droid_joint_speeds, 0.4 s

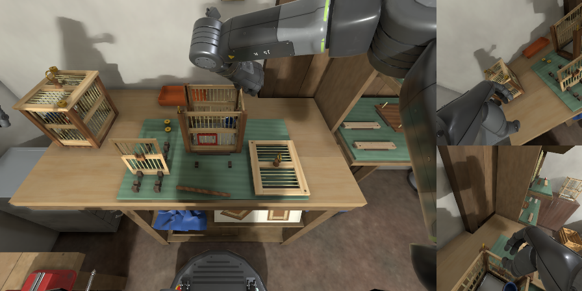R joints 117 6 -117 82 -99 96 -18, 567 -73 1071, 44 3 -90, 11 -99 2, 12, tips 16 34 124, 22 62 124, 4 61 123, -10 40 66, -21 39 60. L joints 105 103 -75 119 91 -80 16, 330 470 1122, 0 -1 -100, -100 0 0, 45, tips 15 -17 125, 24 -77 126, 6 -77 126, -10 -40 66, -21 -39 59. Torso joints 311. Base. Head 0 50. Camera 81 3 1396, 62 0 -78, 0 -100 0

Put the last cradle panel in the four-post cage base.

[0.00, 0.00, 0.00, 0.00, 0.00, 0.00, -0.01, 0.80, -0.001, -0.004, 0.003, 0.002, 0.001, 0.002, 0.004, 0.003, 0.003, 0.000, 0.000, 0.000, 0.000, 0.000, 0.000, 0.00, 0.00, 0.00, 0.00, 0.00, 0.00, 0.00, 0.53, 0.000, 0.000, 0.000, 0.000, 0.000, 0.000, 0.000, 0.000, 0.000, 0.000, 0.000, 0.000, 0.000, 0.000, 0.000, 0.000, 0.000, 0.000, 0.000, 0.00, 0.00]
